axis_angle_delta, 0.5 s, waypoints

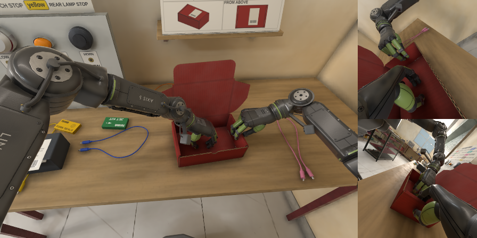R 442 -271 49, 1 36 -93, 0 93 36, 4, tips 13 40 122, 22 58 124, 4 59 124, -10 43 56, -22 42 51. L 440 -136 15, -3 -1 -100, -8 100 0, 29, tips 16 -26 122, 24 -70 124, 6 -70 123, -10 -41 64, -21 -39 58. Base. Camera 96 -11 547, 67 -7 -73, -11 -99 0

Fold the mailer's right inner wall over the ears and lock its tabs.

right position: 0.2 0.2 -0.2; rotation: -1.00 0.03 -0.04 8.4; gripper: 0.0; thumb: 0.7 3.2 -1.8; index: -0.2 -1.4 -0.7; middle: 0.1 -1.6 -1.0; ring: 0.0 0.0 0.0; little: 0.1 0.0 0.0
left position: -0.3 0.5 -1.8; rotation: 0.84 0.48 -0.27 1.3; gripper: 4.1; thumb: 0.0 0.7 0.2; index: 0.0 -0.5 0.2; middle: 0.0 -0.5 0.1; ring: 0.0 0.0 0.0; little: 0.0 0.0 0.0
base: 0.0 0.0 0.0
